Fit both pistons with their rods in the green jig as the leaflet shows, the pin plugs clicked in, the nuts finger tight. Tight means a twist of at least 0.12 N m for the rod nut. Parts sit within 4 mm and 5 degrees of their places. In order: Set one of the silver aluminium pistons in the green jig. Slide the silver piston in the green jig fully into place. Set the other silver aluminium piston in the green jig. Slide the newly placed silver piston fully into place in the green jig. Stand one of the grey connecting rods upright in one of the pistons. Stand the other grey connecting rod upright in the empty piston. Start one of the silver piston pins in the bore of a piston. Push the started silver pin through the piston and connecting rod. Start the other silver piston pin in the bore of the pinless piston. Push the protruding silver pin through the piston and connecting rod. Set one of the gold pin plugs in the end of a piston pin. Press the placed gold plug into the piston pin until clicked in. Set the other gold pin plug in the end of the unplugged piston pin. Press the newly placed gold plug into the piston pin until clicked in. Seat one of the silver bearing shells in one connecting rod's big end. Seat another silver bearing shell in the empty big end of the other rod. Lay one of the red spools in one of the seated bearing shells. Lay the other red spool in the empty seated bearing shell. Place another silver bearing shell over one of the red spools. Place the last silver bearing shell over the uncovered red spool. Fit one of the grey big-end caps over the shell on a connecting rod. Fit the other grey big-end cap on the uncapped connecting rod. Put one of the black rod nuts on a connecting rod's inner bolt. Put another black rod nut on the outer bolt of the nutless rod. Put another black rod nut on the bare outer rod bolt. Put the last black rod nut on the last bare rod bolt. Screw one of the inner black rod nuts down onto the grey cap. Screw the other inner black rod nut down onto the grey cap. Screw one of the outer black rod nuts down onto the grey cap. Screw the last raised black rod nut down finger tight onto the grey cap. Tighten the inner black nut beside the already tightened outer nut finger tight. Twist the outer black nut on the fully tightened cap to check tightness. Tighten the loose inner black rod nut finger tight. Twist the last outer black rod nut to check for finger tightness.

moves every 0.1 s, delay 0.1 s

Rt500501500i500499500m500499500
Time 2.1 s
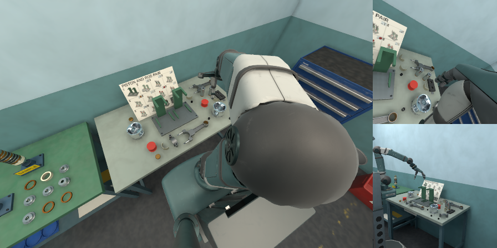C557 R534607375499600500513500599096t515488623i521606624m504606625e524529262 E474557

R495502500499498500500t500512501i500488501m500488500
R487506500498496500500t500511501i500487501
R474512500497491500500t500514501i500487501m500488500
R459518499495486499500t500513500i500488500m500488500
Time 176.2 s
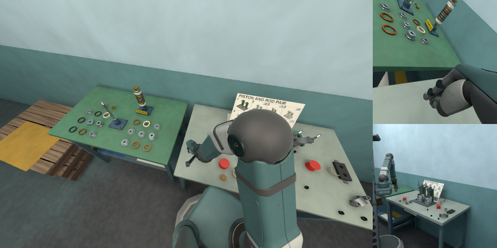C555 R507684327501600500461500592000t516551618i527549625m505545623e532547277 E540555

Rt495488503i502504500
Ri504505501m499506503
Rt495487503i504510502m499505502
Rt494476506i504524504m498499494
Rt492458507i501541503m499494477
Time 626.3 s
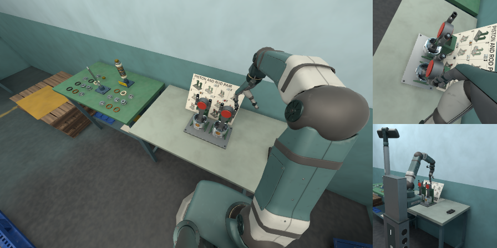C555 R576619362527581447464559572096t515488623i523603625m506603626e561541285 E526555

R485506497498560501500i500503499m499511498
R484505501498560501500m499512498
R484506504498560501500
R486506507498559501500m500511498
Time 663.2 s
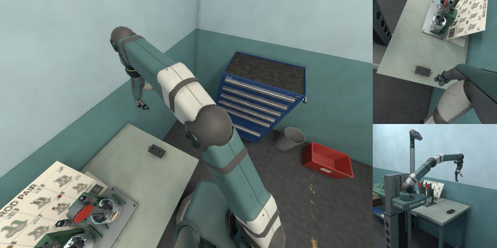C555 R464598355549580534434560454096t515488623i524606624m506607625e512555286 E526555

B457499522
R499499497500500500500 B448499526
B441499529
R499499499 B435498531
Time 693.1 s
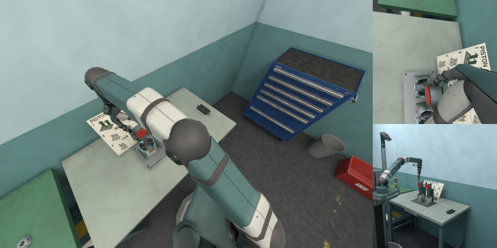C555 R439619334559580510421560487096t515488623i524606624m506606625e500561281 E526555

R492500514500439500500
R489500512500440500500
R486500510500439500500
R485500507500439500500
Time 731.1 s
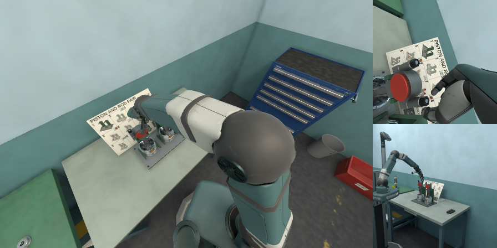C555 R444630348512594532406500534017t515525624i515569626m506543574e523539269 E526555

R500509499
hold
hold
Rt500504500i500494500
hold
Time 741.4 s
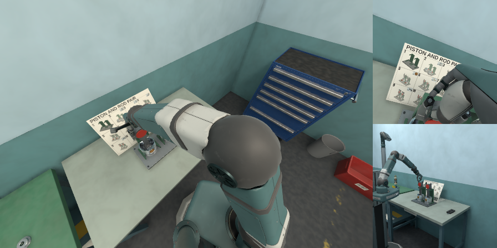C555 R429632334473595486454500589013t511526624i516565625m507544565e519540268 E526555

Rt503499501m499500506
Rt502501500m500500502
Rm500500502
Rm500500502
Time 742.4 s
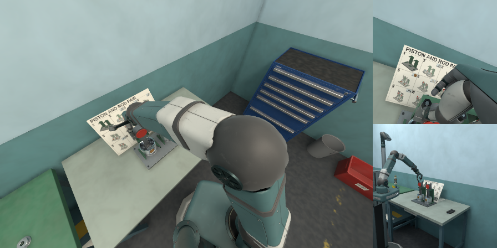C555 R431626336476596487451499587016t515525624i515569625m506543574e521539268 E526555

R538484536513485485500
R545492542515483483500
R545502542514483482500
R540508537512484484500
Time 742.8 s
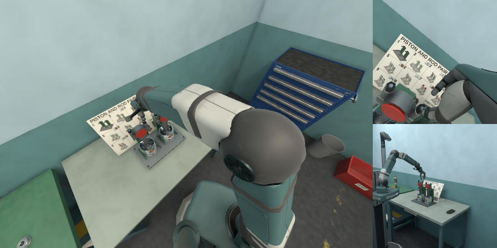C555 R448622352498600503433496574016t515525624i515569625m506543574e526538270 E526555

R531511528508488487500
R521509519505492492500
R511505510503496496500
hold
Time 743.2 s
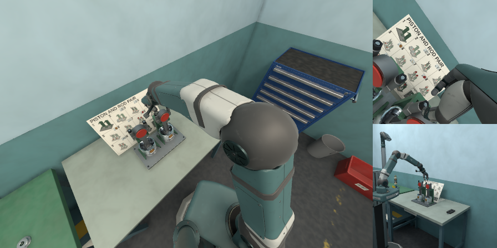C555 R457626361510599512423500564016t515525624i515569625m506543574e526540274 E526555

hold
hold
R502506501499503501500
R502511501497505502500
R501514501498504502500
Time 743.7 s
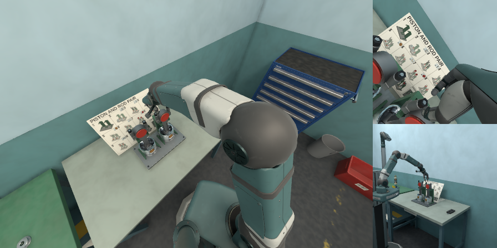C555 R458627361510599512424500565016t515525624i515569625m506543574e526540274 E526555

R500513501
R501509500
hold
hold
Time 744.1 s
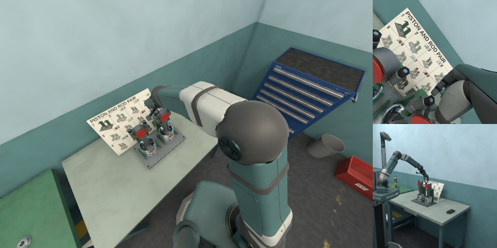C555 R458632361509599510426500568016t515525624i515569625m506543574e525541276 E526555

Rt500504500i500495500
hold
Rt500504500i500495500
Rt500504500i500495500
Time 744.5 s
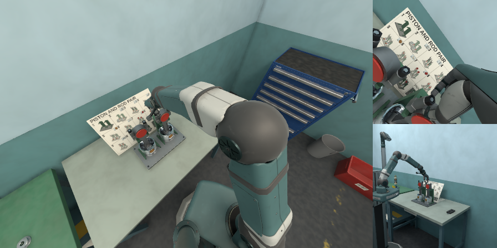C555 R458632361509599510426500568011t515528624i515565625m506543574e525541276 E526555

Rt500504500i501495500
Ri501495500
Rt500504500i500499500
Rt501506499i501493498
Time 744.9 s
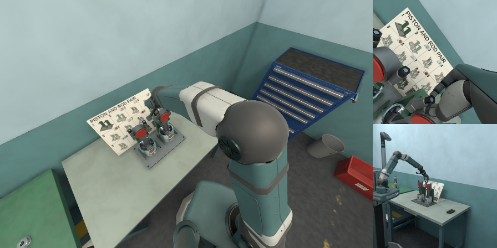C555 R458632361509599510426500568006t515532624i516561626m506544574e525541276 E526555

Rt502520493i503479492m500500497
Rt504531485i507467483
Rt504535482i507465480m500500497
Rt504535482i507464480m500500497
Rt504535483m500500497
Rm500500497
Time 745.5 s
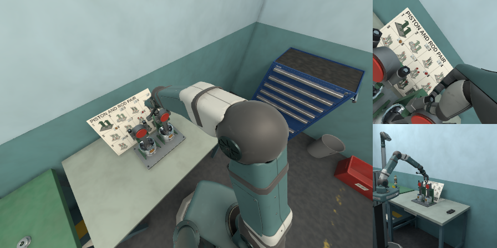C555 R458632361509599510426500568002t516534624i516559625m506544570e525541276 E526555

Rm500500497
R500499500499501500500
R500499500498504502500m500500497
R500499501496508504500
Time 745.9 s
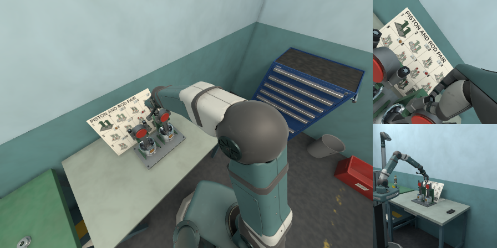C555 R458632361508599509428500569003t515534624i517559625m506544567e525541276 E526555

R501499502494512506500t505535482m500500497
R502499502493515508500
R502500502493516509500
R502500501494516509500m500501498
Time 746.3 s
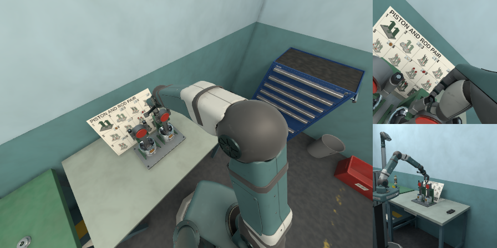C555 R458632362498600499443500582002t514534624i517559625m507544564e526541277 E526555

R503500501494516510500
R503500501495516510500
R503500501496513509500
R502500501497510507500
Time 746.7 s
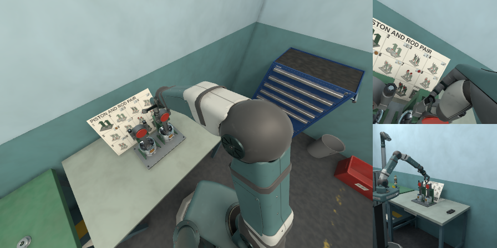C555 R458632362484599494461500592003t513534624i517559625m507545562e527541276 E526555

R501500501498506504500t509535482
hold
hold
hold
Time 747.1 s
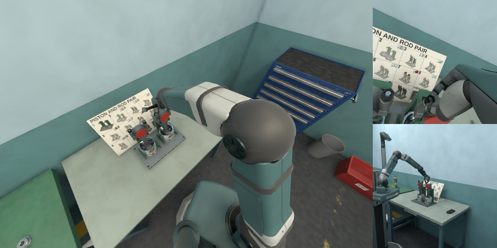C555 R458632362480598493466500594003t514534624i517558625m507545562e527540276 E526555

R501500500499504503500
R502500500498509507500
R503500499497513511500
R503500499497516514500
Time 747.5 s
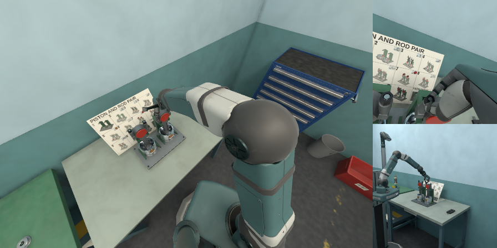C555 R459632362471596493476500597003t514534624i517559625m507545562e528540275 E526555

R503501499498516515500
R504501499499515516500
R503501499499515516500
R503501499499514517500t508536482i506466481
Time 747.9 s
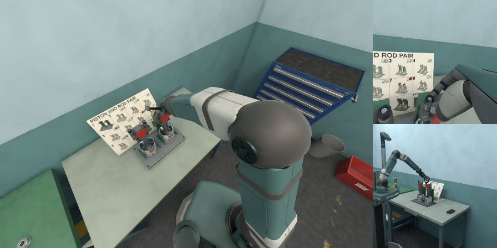C555 R459632362450587499498500600003t515534624i517559625m507545562e530538273 E526555

R503501499500511515500
R503501499501509512500
R502501500501505507500
R501500500500502503500
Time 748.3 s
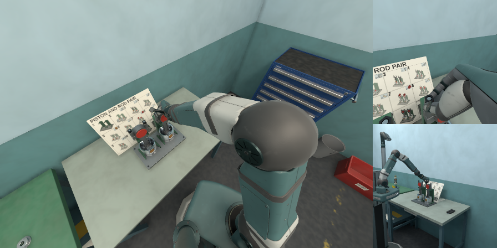C555 R459632361436577507511500599003t516534624i516558625m507545562e530538273 E526555

hold
hold
R501500500501503505500
R502501499502506511500
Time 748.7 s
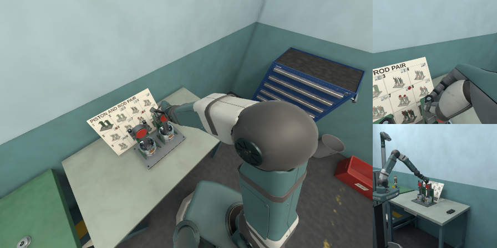C555 R459632362434575508512500599003t516533624i516558625m507545562e530538273 E526555

R502502499502507514500
R502501499502506513500
R502501500501504508500
R501500500
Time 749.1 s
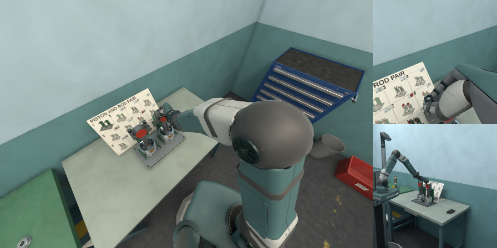C555 R460633361424563516520500598003t516533624i516558625m507545562e530538274 E526555

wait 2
Rt503520493i503482493
Rt500501500i500499500
Rt500498500i500502500
Rt500497500i499504500
Rt500492499i499509499m500500502
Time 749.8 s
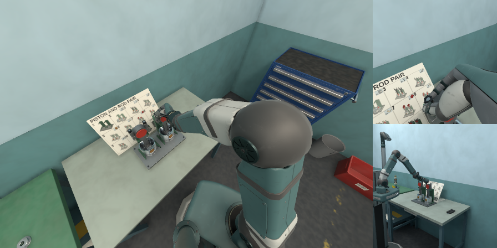C555 R459633361424563516521500598007t516530625i516560625m507545562e530539274 E526555

Ri500509500m500499507
Rt499495500i500506500m500499505
Rt499499500m500499507
R500496500m500500506
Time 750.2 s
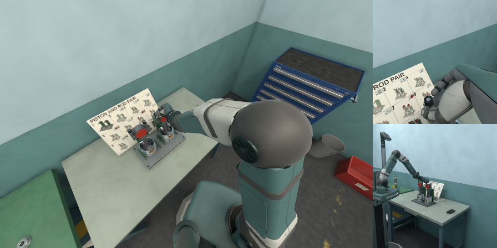C555 R459633361424563516521500598018t516524624i516569625m507544568e530538274 E526555

R500489500500500499500t500501500
R499485501500497494500
R498486502498493486500m500500502
R496490503498487477500
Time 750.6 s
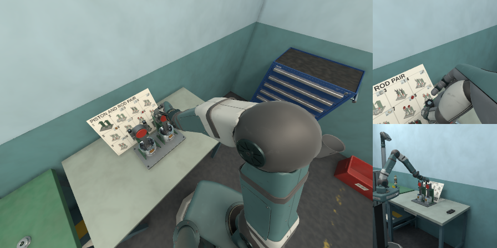C555 R459629362427567514518499598017t515524624i515569625m507544573e532537271 E526555

R495492504498480469500
R494494503500474466500
R494495502503469467500
R494498500506466469500
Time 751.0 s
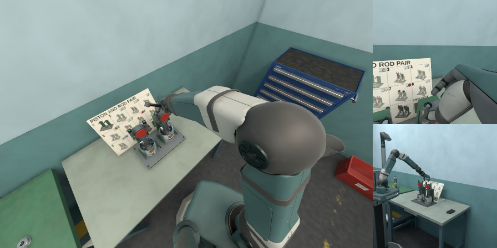C555 R459627362455589498493499600017t515524624i516569625m507543574e531537272 E526555

R494498499510464472500
R494499498512465476500
R495499497512468480500
R497500497511474485500
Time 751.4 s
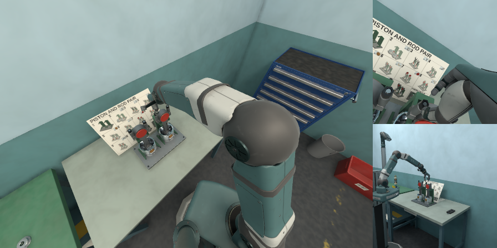C555 R458626362499600500442499581017t515524624i516569625m507543574e527540275 E526555

R498500498509481490500
R499500498506489495500
hold
hold
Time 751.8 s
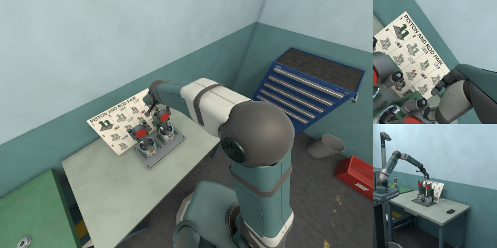C555 R457626362510599512424500565017t515524624i516569625m507543574e526540275 E526555

hold
R500506500500499499500
R500511499501497499500
R500514499501498499500
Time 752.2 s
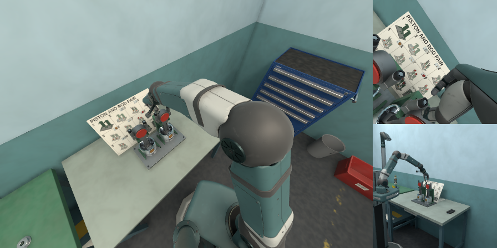C555 R457629362511599513423500564017t515524624i516569625m507543574e526541275 E526555

R500512500
R500508500
hold
hold
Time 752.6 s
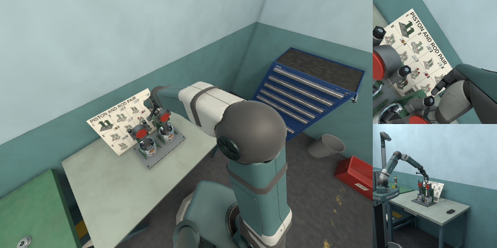C555 R457632362511599513423500564017t515524624i516569625m507543574e525541276 E526555

Rt500504500i500496500
hold
Ri500496500
Rt500503500i500496500
Rt500503500i500496500
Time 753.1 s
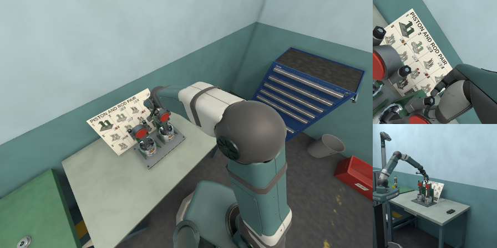C555 R457632362511599513423500564011t516528624i516565625m507543574e525541276 E526555

Rt500503500i500496500
Rt499503500i500496500
Rt499498500i500496500
Ri500495500
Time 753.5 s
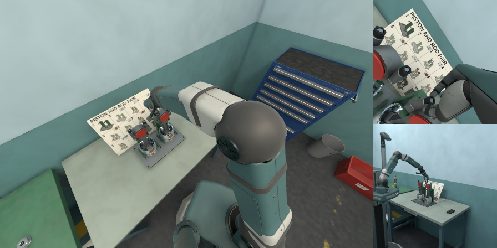C555 R457632362511599513423500564007t515530624i516561625m507544574e525541276 E526555

Rt501506498i501494498
Rt502521493i503481492m500500497
Rt504534486i506470484
Rt504536484i507467481m500500497
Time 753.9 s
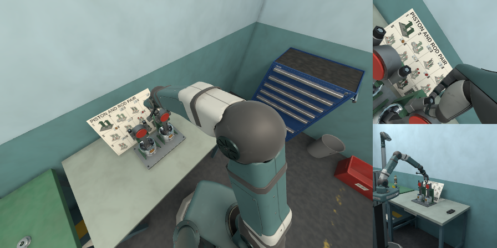C555 R457632362511599513423500564004t515532623i516557625m507544572e525541276 E526555

Rm500500497
Ri507467481m500500497
Rm500500497
Rt504535483m500500497
hold
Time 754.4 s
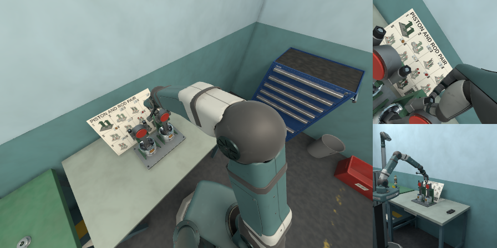C555 R457632362511599513423500564003t515532624i516557625m507544568e525541276 E526555

R501500500498503502500m500500497
R501500501496508504500
R501500501494512506500m500500497
R502500502493515507500
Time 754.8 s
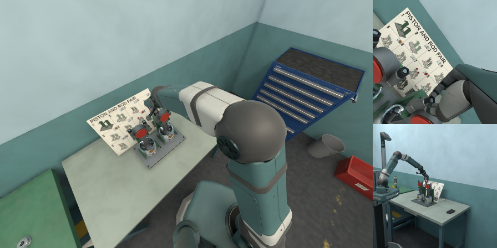C555 R457632362507599508429500571003t514533624i516558625m507544565e525541277 E526555

R503500502492516508500
R503500502493516509500t507535484m500501498
R503500502494516510500
R503500501494516510500
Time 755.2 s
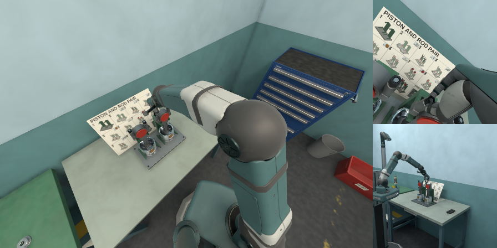C555 R458632362495600497447499585004t513533624i516557625m507545563e526541277 E526555

R502500501495514508500
R502500501496510507500
R501500501498506504500
R501500500
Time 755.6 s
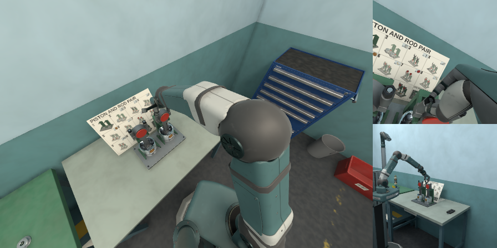C555 R458632362485599493461500592004t513533624i516557625m507545562e527541277 E526555

hold
hold
R501500500499504503500t508535483
R502500500498509507500
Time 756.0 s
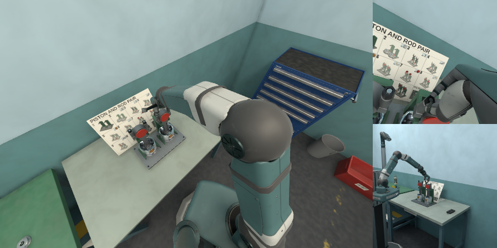C555 R458632362483598493463500593004t514533624i516557625m507545562e527541276 E526555

R503501500497513510500
R503501500497515512500
R503501500497516513500
R503501500498515514500
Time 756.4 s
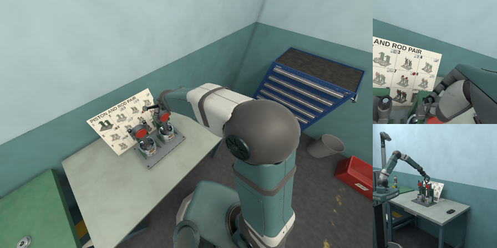C555 R458632362466594494482500598004t515532624i516557625m507545562e528540275 E526555

R503501499498515515500
R503502499499514515500
R503502499500512514500
R502501499500509511500
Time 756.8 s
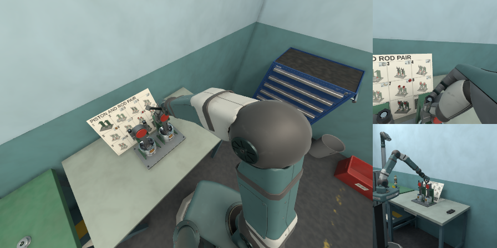C555 R459632362447585501501500600004t516532624i516557625m507545562e530538274 E526555

R501501500500505507500
hold
hold
R501500500500503504500
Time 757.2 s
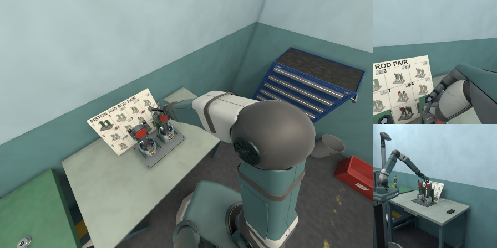C555 R459632362442581503506500600004t516532624i516557625m507545562e530538273 E526555

R501501499501506508500
R502502499502508513500
R502502499502508515500
R502502499502508515500
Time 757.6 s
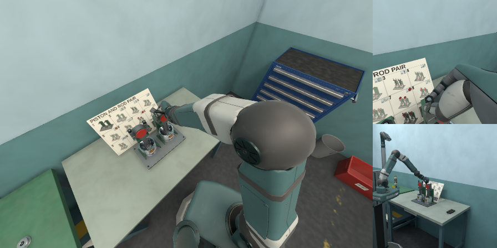C555 R459633362431571511515500599004t516532624i516557625m507545562e530538273 E526555

R502502499502506512500
R501501500501503507500
hold
R500500500
